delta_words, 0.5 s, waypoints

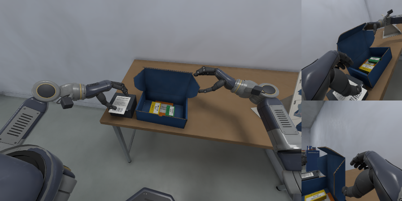R 223 327 438, -85 50 16, -25 -66 71, 64, tips 15 7 124, 21 86 125, 4 86 125, -13 87 122, -28 89 109. L -134 360 355, 54 84 8, -63 47 -61, 62, tips 15 -9 125, 21 -85 126, 4 -86 126, -12 -87 122, -27 -89 109. Base. Head 13 45. Camera 1308, 0 71 70, 100 0 0

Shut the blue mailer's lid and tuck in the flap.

R down 1 open 1t500500500i501500500m500500500r500500500l500500500 L left 24 up 27 away 103 tipnear 13 cw 13 tipright 24 open 2t500501500i500499500m500499500r500500500l500500500 B500500500 E499500
